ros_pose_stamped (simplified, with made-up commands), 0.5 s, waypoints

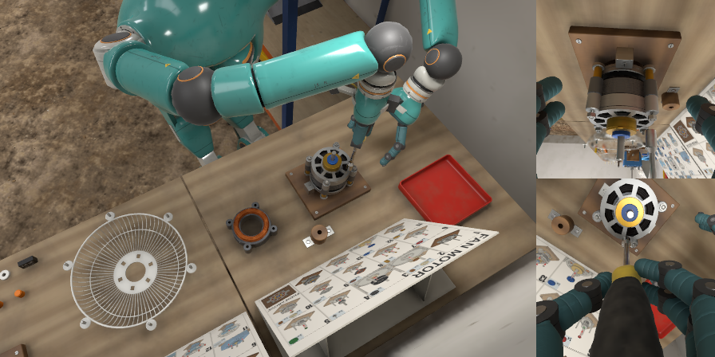R 551 20 261, 0 1 -100, -45 89 1, 15, tips 0 -17 145, 12 15 145, -12 16 146. L 533 111 125, -13 -56 -82, 97 -23 1, 105, tips 0 61 146, 12 -60 147, -12 -61 147. Base. Camera 777 -405 930, -37 29 -88, 66 75 -3
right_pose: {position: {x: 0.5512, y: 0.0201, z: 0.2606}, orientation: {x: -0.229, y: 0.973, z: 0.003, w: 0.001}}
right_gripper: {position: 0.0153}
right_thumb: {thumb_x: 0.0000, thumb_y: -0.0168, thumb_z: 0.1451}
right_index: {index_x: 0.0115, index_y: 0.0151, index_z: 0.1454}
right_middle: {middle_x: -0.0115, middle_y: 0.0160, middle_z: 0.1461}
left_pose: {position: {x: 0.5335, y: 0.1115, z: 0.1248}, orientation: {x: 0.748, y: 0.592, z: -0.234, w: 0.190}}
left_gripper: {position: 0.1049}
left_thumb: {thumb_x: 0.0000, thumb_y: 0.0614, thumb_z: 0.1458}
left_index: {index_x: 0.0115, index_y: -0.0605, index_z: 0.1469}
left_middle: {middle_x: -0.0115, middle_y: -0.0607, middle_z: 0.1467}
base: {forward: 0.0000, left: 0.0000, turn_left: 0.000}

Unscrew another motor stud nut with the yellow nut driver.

right_pose: {position: {x: 0.5436, y: -0.0069, z: 0.2631}, orientation: {x: 0.339, y: 0.941, z: 0.006, w: 0.000}}
right_gripper: {position: 0.0005}
right_thumb: {thumb_x: 0.0000, thumb_y: 0.0065, thumb_z: 0.1337}
right_index: {index_x: 0.0115, index_y: -0.0030, index_z: 0.1374}
right_middle: {middle_x: -0.0115, middle_y: -0.0021, middle_z: 0.1390}
left_pose: {position: {x: 0.5335, y: 0.1113, z: 0.1254}, orientation: {x: 0.747, y: 0.593, z: -0.233, w: 0.191}}
left_gripper: {position: 0.1054}
left_thumb: {thumb_x: 0.0000, thumb_y: 0.0622, thumb_z: 0.1459}
left_index: {index_x: 0.0115, index_y: -0.0606, index_z: 0.1467}
left_middle: {middle_x: -0.0115, middle_y: -0.0609, middle_z: 0.1470}
base: {forward: 0.0000, left: 0.0002, turn_left: 0.000}
